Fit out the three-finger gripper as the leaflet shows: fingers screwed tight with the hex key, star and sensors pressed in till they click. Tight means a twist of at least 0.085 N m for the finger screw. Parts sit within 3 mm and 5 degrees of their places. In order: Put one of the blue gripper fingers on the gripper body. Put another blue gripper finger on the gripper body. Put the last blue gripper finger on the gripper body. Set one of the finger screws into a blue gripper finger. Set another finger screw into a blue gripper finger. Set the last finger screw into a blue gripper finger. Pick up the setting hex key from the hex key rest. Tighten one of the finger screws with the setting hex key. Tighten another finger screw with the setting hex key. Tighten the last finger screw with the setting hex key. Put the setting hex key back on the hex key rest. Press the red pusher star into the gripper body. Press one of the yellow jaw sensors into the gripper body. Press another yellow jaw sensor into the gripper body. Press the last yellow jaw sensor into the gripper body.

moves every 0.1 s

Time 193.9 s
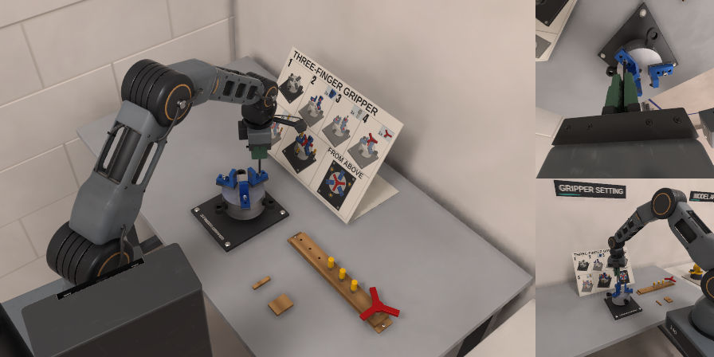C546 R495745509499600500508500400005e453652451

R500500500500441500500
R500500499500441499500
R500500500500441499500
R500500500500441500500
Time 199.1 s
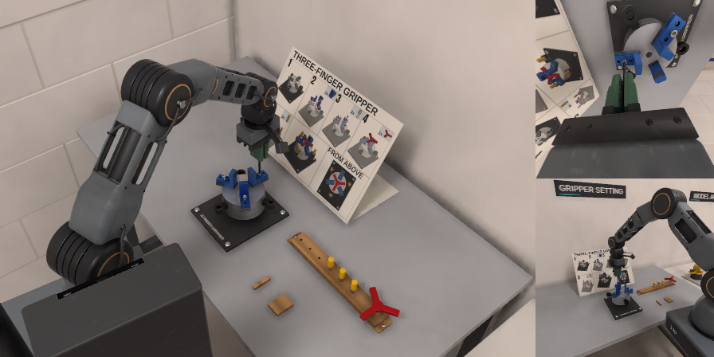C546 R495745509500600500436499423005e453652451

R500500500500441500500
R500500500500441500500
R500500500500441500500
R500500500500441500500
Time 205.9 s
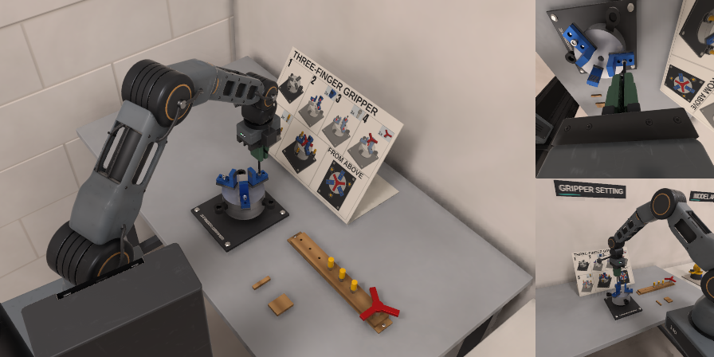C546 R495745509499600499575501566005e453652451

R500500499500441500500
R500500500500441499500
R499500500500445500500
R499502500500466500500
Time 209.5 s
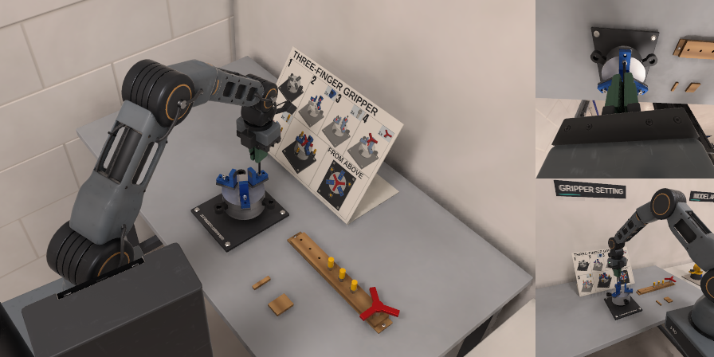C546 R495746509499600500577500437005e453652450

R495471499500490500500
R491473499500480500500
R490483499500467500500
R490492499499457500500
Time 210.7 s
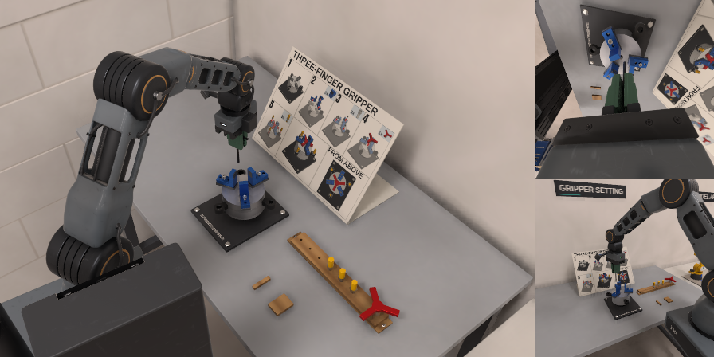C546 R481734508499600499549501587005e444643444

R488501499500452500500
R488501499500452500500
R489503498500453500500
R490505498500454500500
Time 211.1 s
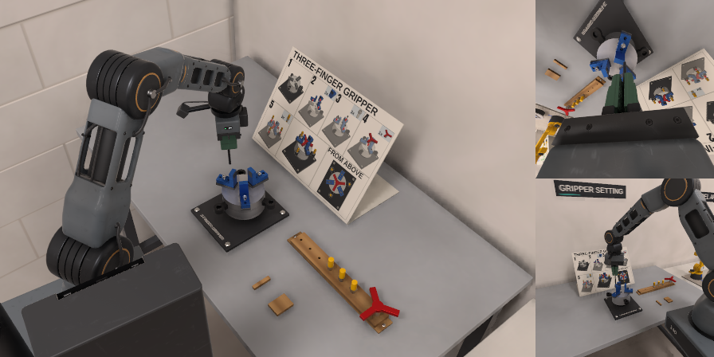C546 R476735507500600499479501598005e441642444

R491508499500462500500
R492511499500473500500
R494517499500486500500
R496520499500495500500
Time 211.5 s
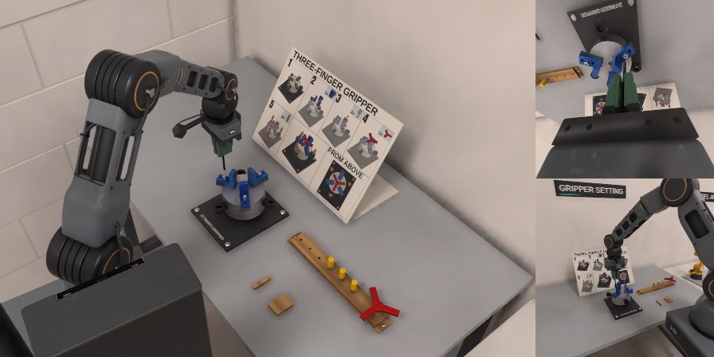C546 R473740507500600499441501580005e441643445

R498513500
R500504500
hold
hold
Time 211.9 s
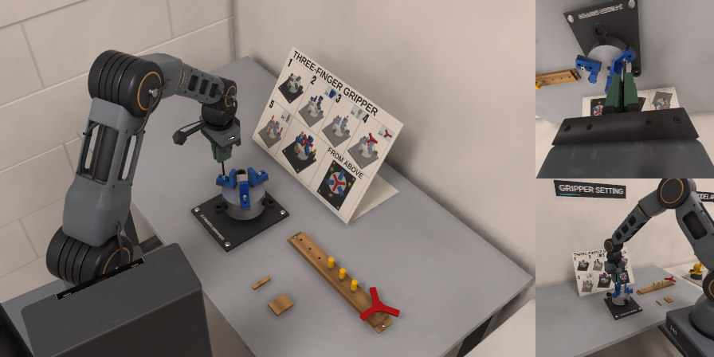C546 R473744507500600499440501580005e441644447

hold
R500501500
R500503501
R500504501
R500504501
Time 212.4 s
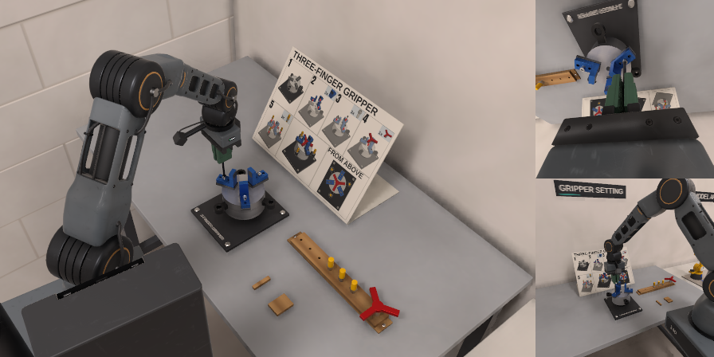C546 R473745507500600499440501580005e442644447

R500504500
hold
hold
R500501500500524500500
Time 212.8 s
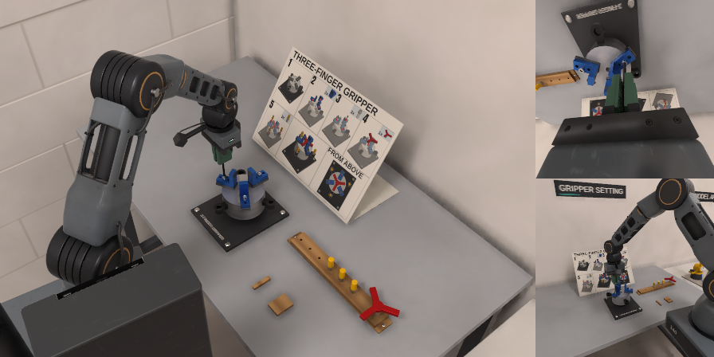C546 R473746507500600499440501580005e442645448

R500501500500549500500
R499501500500558500500
R499501500500559500500
R500501500500559500500
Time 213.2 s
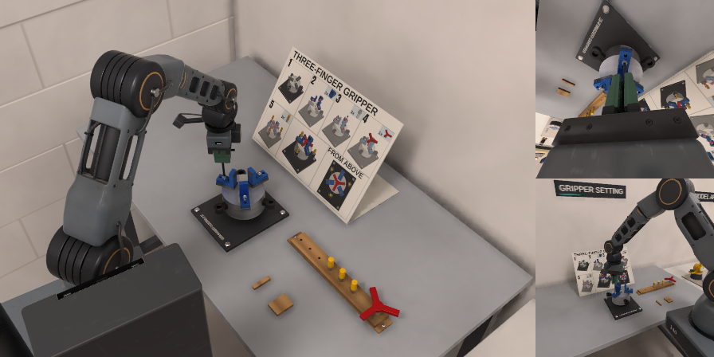C546 R473746507500600499515501599005e442645448

R500501500500559500500
R500500500500559500500
R500500500500559500500
R500500501500560500500
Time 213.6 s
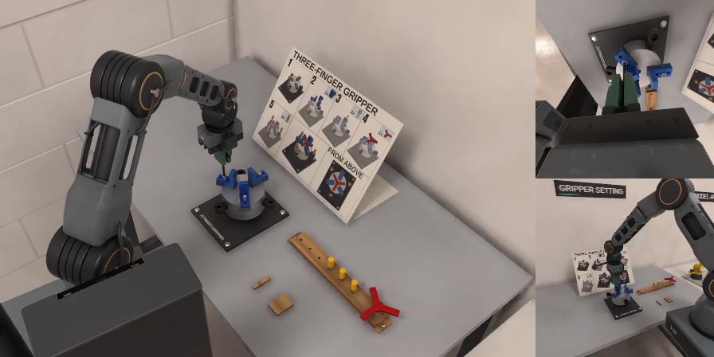C546 R473746507500600499586501551005e442645447

R500500501500559500500
R500500501500558500500
R500500500501559500500
R500500500501559500500
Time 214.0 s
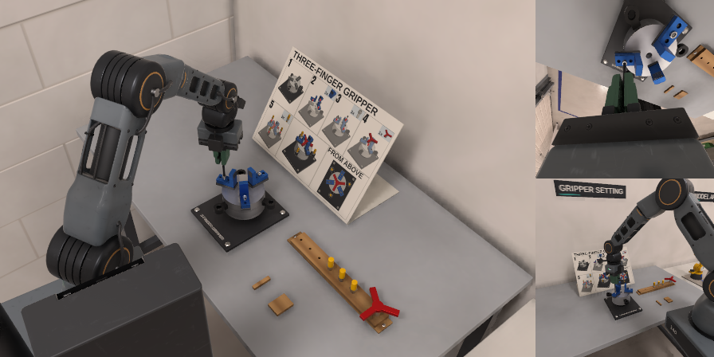C546 R472746507500600499594500465005e442645448

R500500500501559500500
R500500501500559500500
R500500501500558500500
R500500501500558500500
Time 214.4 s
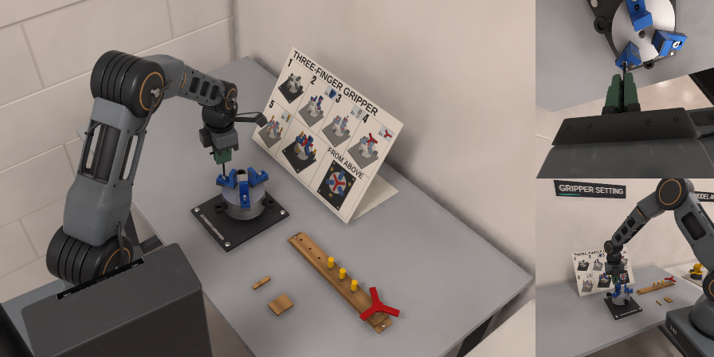C546 R472746507499600499532499405005e442645448

R500500500501559500500
R500500500501559500500
R500500500500559500500
R500500500500559500500
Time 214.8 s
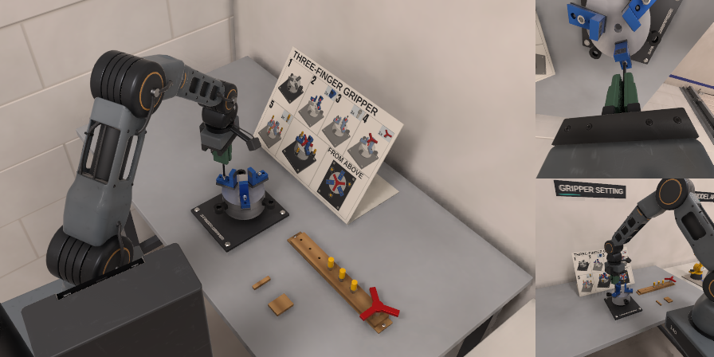C546 R472746507499600500447499415005e442645447

R500500500500559500500
R500500500500559500500
R500500500500555500500
R500498500500533500500
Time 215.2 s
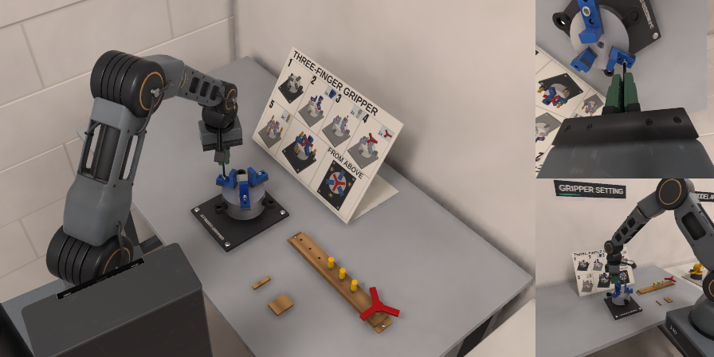C546 R473746507500600500401500486005e442645447

R500496500500508500500
R500496500500478500500
R500498500500454500500
R500500500499443500500
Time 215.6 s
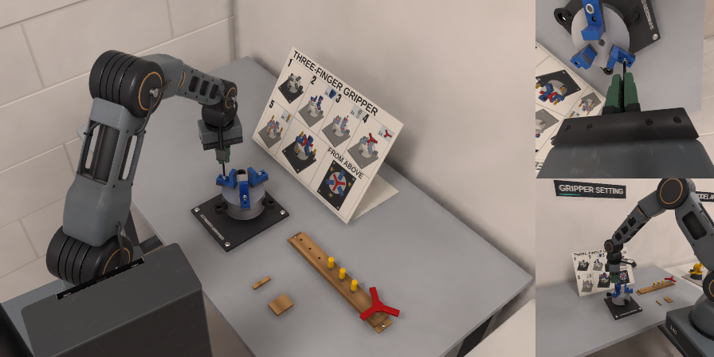C546 R473745507500600500404500472005e442644447

R500500500500441500500
R500500500500442500500
R500500500500442500500
R500500500500441500500
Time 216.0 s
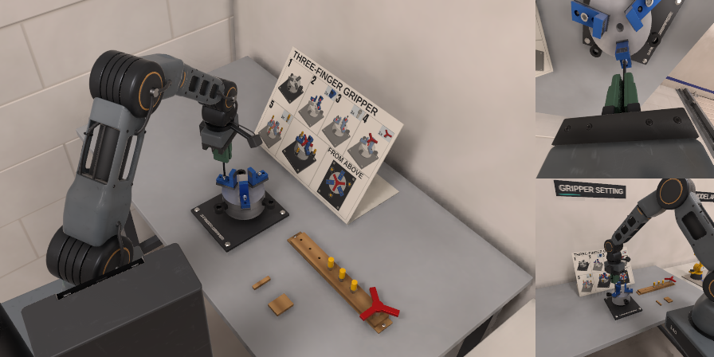C546 R473745507500600499471499404005e442644447

R500500500500441500500
R500499500500441500500
R500500500500442500500
R500500500500442500500
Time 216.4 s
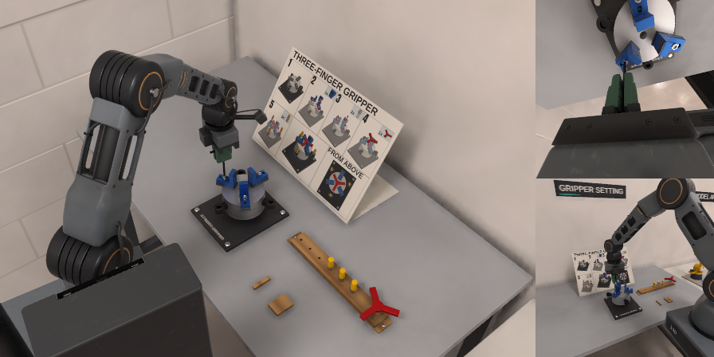C546 R473745507500600500546500411005e442644447

R500500500500441500500
R500500500500441500500
R500500500500441500500
R500500500500442500500
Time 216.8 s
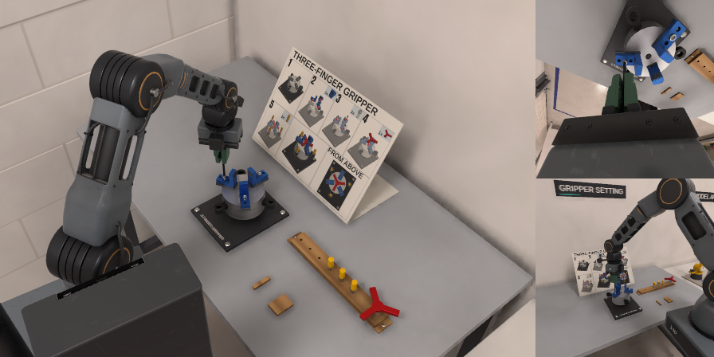C546 R473745507499600500600501491005e442644447

R500500500500441500500
R500500500500441500500
R500500500500441500500
R499500500500441499500
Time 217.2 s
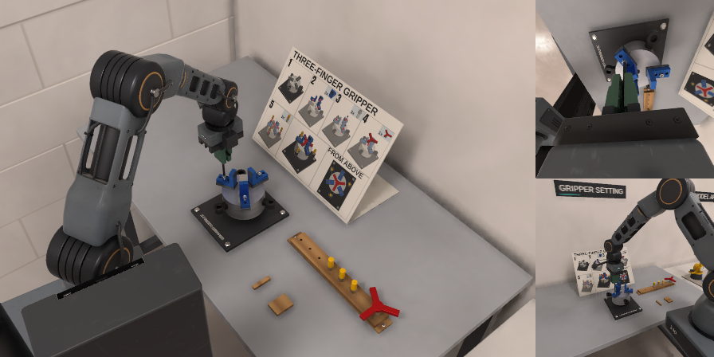C546 R473745507499600499578501563005e442644447

R499499500500441500500
R500499500500441500500
R501500500500441500500
R500500500500441500500
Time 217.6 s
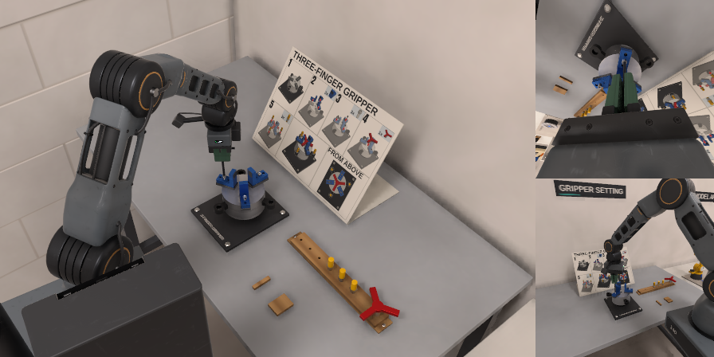C546 R473745507500600499489501599005e442644447

R500500500500445500500
R500503500500465500500
R500505499
R500504500500498500500
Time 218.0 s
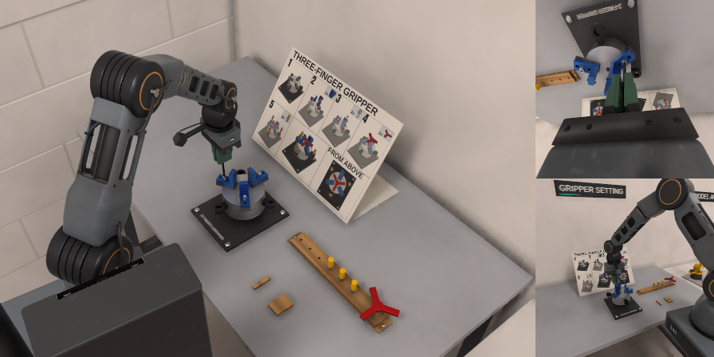C546 R473746507500600499440501580005e442645448

R500501500
hold
hold
R500501500500525500500
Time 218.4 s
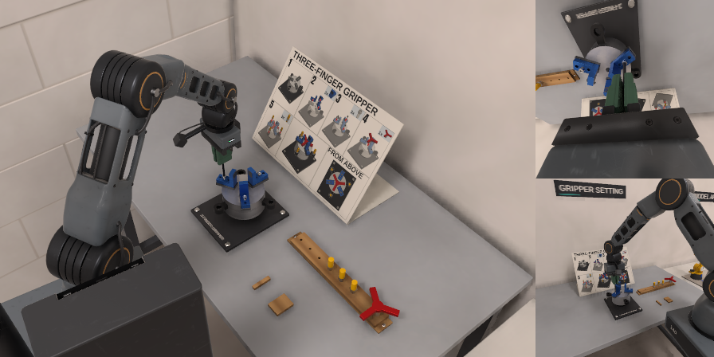C546 R473746507500600499443501582005e442645448

R500501500500550500500
R500501500500558500500
R500501500500559500500
R500501500500559500500
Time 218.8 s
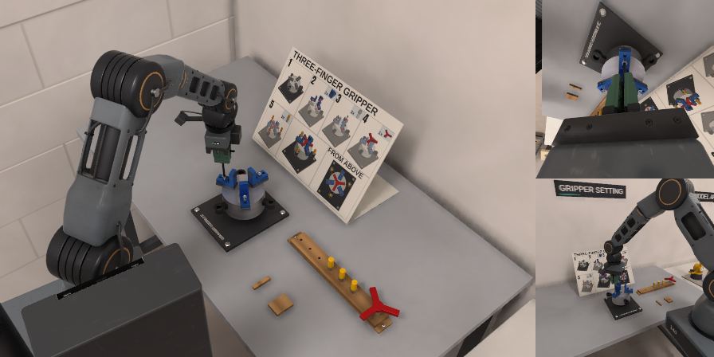C546 R473746507500600499516501599005e442645448

R500501500500559500500
R500501500500560500500
R500501500500559500500
R500501500500559500500
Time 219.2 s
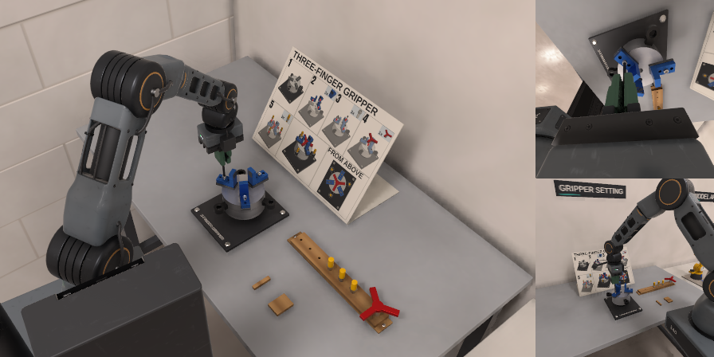C546 R473746507500600499586501551005e442645448

R500501501500560500500
R500501501500559500500
R500500501500559500500
R500500500501559500500
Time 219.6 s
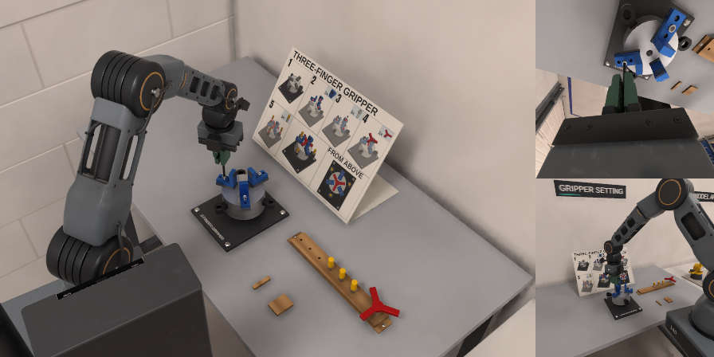C546 R473746507499600499589500454005e442645448

R500500500501559500500
R500500501500559500500
R500500501500559500500
R500500500500558500500
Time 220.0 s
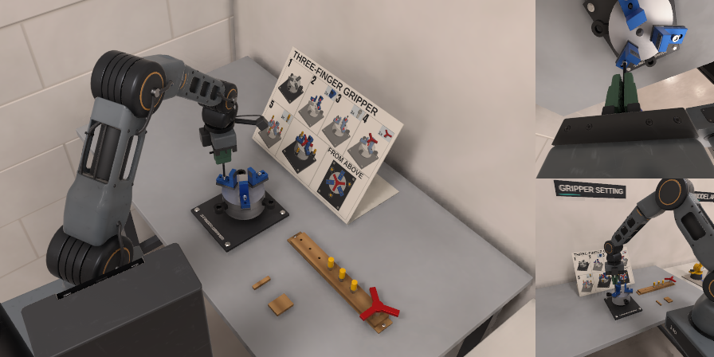C546 R472746507499600499531499405005e442645448

R500500500500558500500
R500500500500559500500
R500500500500559499500
R500500500500559499500
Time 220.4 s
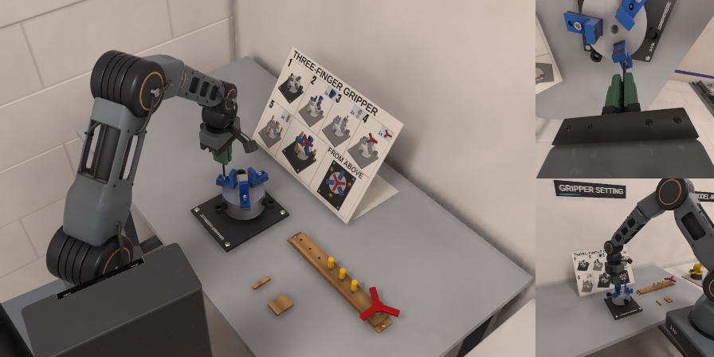C546 R472746507500600499438499422005e442645448

R500500500500559500500
R500500500500558500500
R500500500500555500500
R500498500500535500500
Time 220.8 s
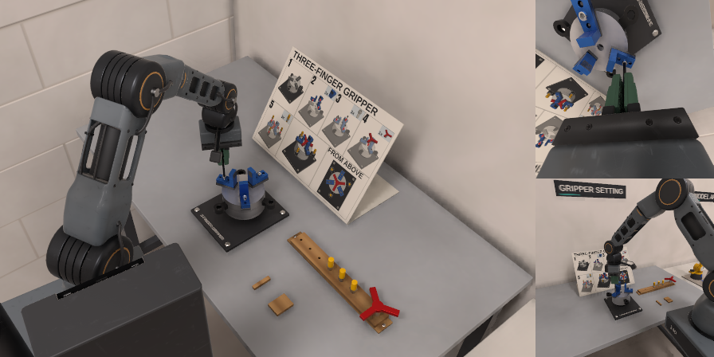C546 R472746507500600499401500485005e442645448

R500496500500508500500
R500496500500477500500
R500498500500454500500
R500500500500443500500
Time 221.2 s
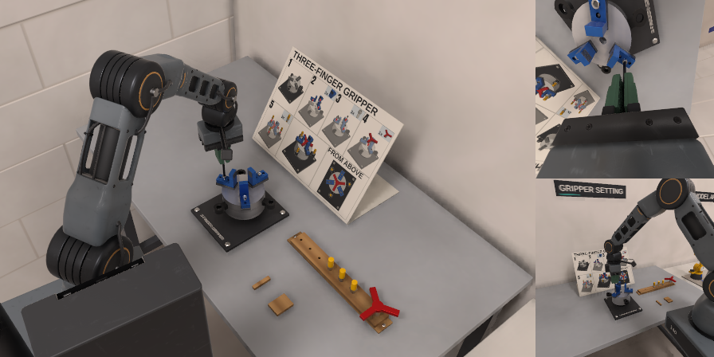C546 R473745507500600499408499462005e442644447

R500500500500441500500
R500500500500442500500
R500500500500441500500
R500500500500441500500
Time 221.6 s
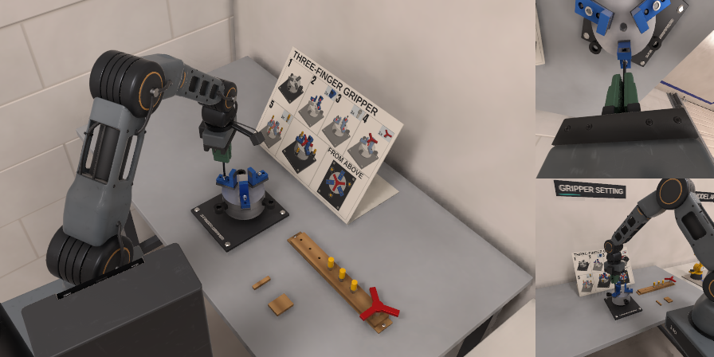C546 R473745507500600499472499404005e442644447

R500500500500442500500
R500500500500442500500
R500500500500441500500
R500500500500441500500
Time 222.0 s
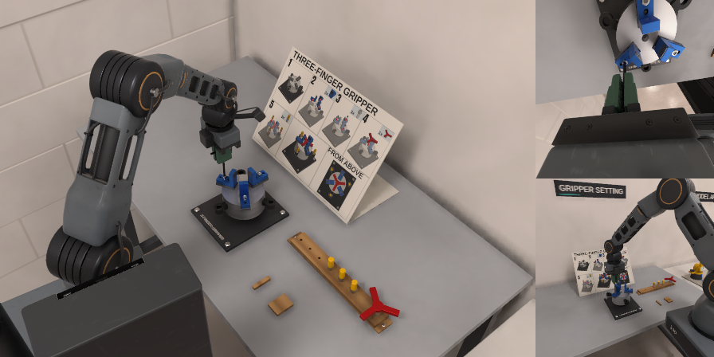C546 R473745507500600500565500424005e442644447

R500500500500442500500
R500500500499442500500
R500500500500440500500
R499500500500441500500
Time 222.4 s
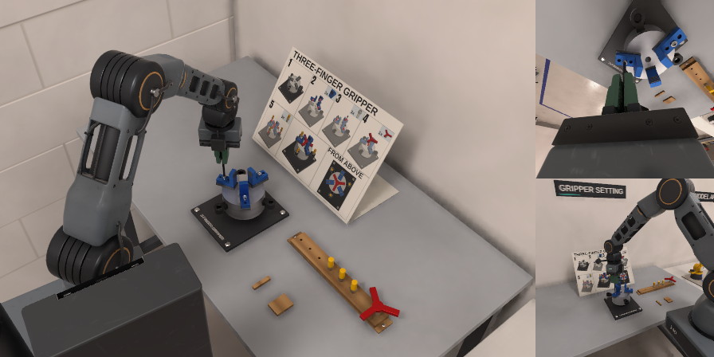C546 R473745507499600499600501502005e442644447

R500499499500441500500
R500499500500441500500
R500500500500441500500
R500500500500441500500
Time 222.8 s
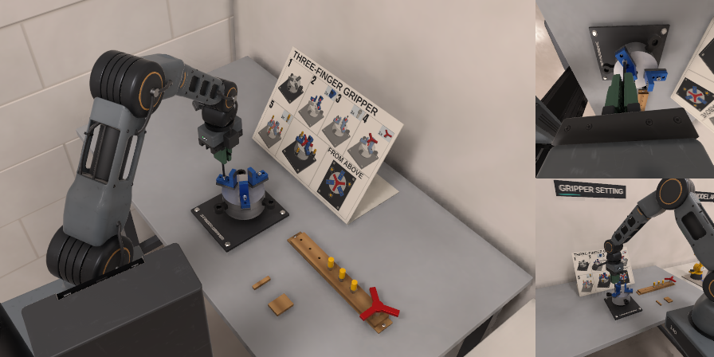C546 R472745507499600499561501579005e442644447

R500500500500441500500
R500500500500442500500
R500500500500441500500
R500500500501441500500
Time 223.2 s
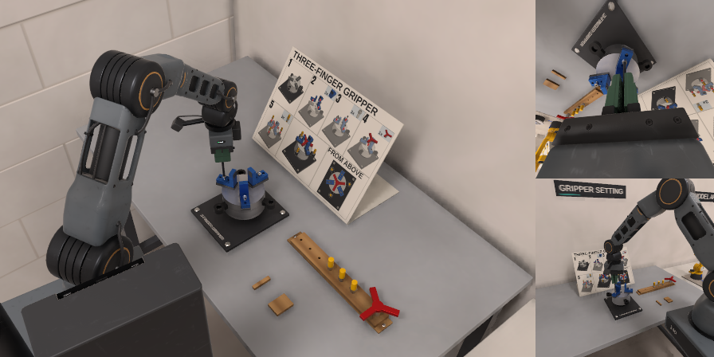C546 R472745507500600499489501599005e442644447

R500500500501445500500
R500502500500466500500
R500505500500488500500
R500504500500498500500
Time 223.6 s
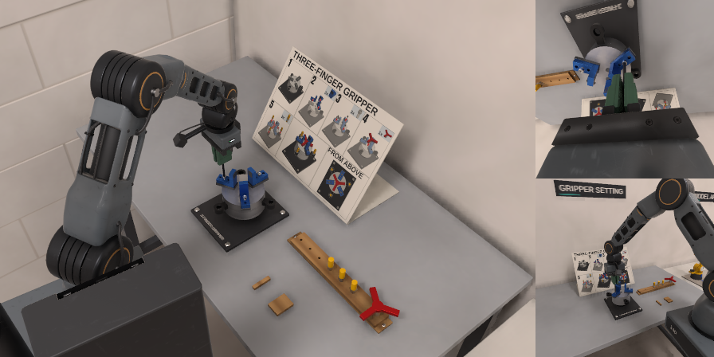C546 R473746507500600499440500580005e442645448

hold
hold
R500501500500525500500
R500501500500549500500
R500501500500559500500
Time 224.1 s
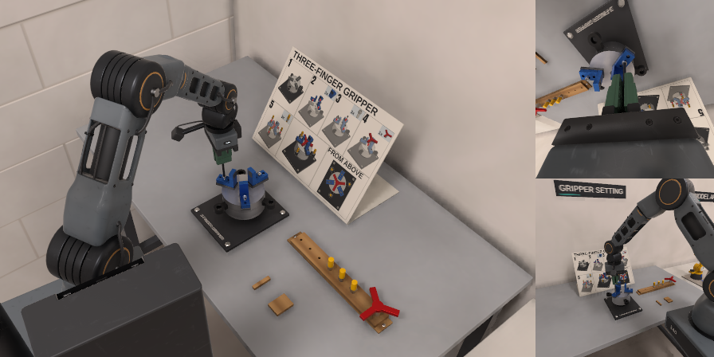C546 R473746507500600500471500596005e442645448

R500501500500560500500
R499501500500560500500
R499501500500559500500
R500501500500559501500
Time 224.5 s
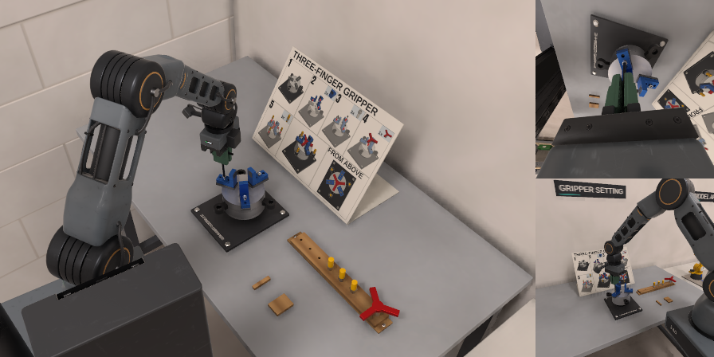C546 R472746507500600499556500583005e442645448

R500501501500560501500
R500501501500560501500
R500501501500559500500
R500501500500559500500
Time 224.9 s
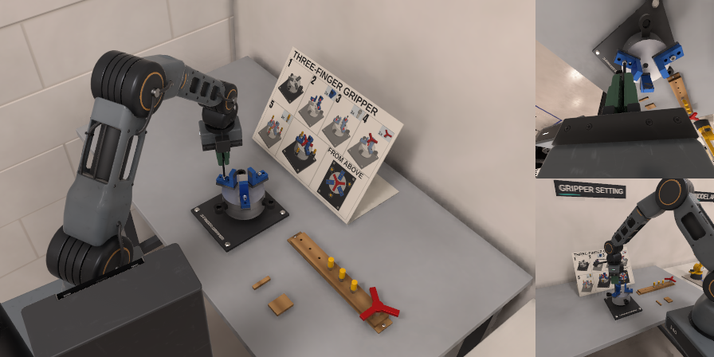C546 R473746507500600499600501508005e442645448

R500501500500559500500
R500501500500560500500
R500501501500559500500
R500501501500559500500
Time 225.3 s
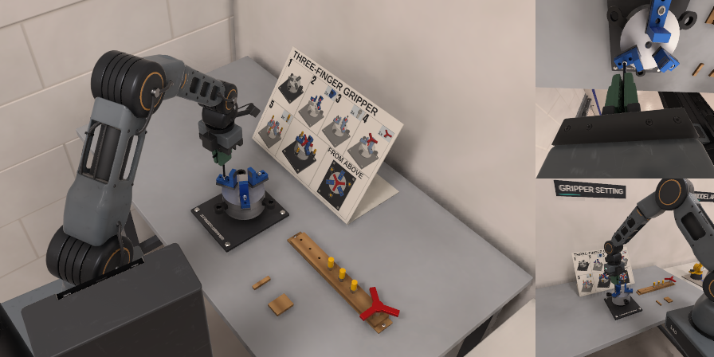C546 R472746507499600499577500436005e442645448

R500501500500559500500
R500501500501559499500
R500501500500559499500
R500501500500559500500
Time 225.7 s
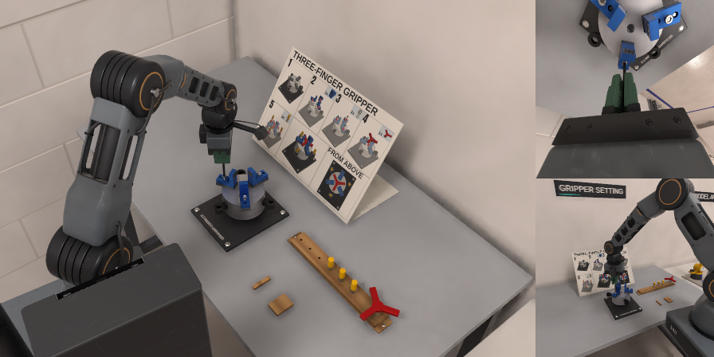C546 R472746507500600499487499401005e442645448

R500501500500558500500
R500500500500559500500
R500500500500559500500
R500500500500559500500
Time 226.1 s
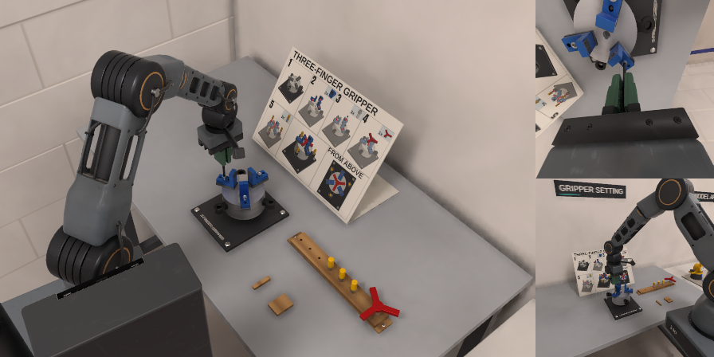C546 R472746507500600499422499438005e442645448

R500500500500554500500
R500498500500534500500
R500496500500508500500
R500496500500477500500
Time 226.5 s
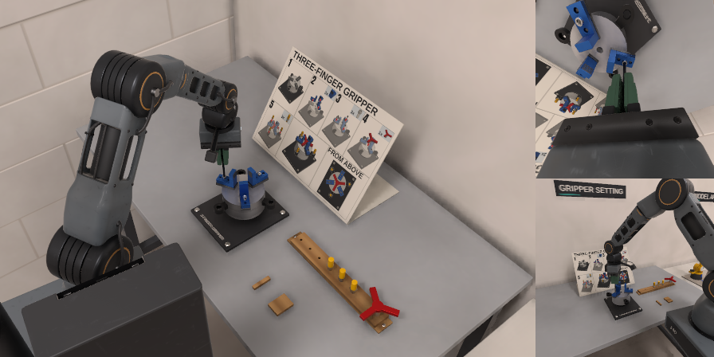C546 R473746507500600499400499494005e442645447

R500498500500453500500
R500500500500443500500
R500500500500442500500
R500500500500442500500
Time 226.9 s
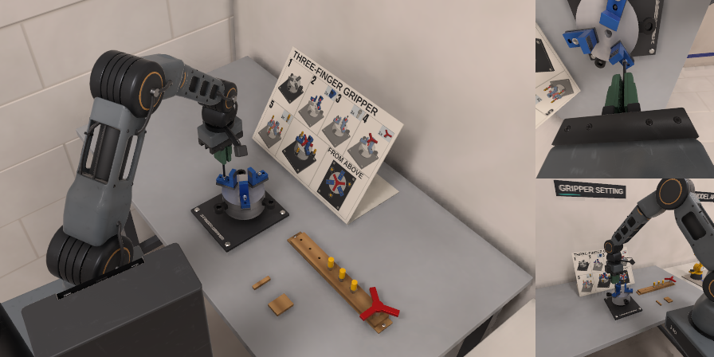C546 R473745507500600499433499426005e442644447

R500500500500442500500
R500500500500441500500
R500500500500441500500
R500500500500441500500
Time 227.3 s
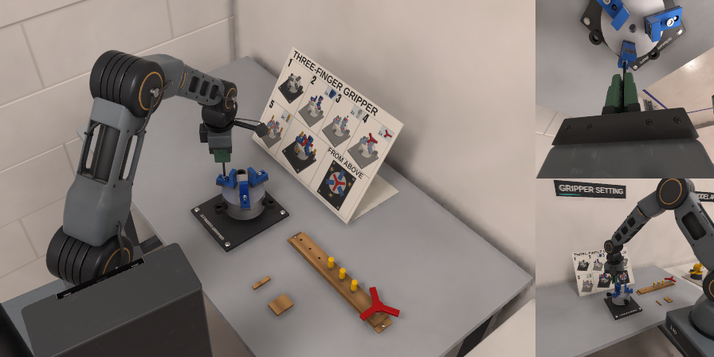C546 R473745507500600499515499401005e442644447

R500500500500441500500
R500499500500441500500
R500499500500441500500
R500500500500441500500
